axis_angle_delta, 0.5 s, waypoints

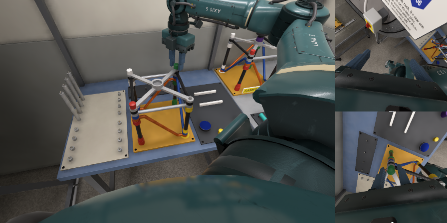R 467 -440 225, 0 0 -100, -100 -8 0, 33. L 107 322 525, 54 -2 -84, 9 -99 8, 110. Base. Head -42 48. Camera 88 -53 554, 50 -45 -74, -67 -74 0

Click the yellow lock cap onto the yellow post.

right position: 0.0 0.0 1.4; rotation: -0.40 -0.91 0.13 0.3; gripper: 4.0
left position: 0.0 0.0 0.1
base: 0.0 0.0 0.0
head: 0.1 0.0
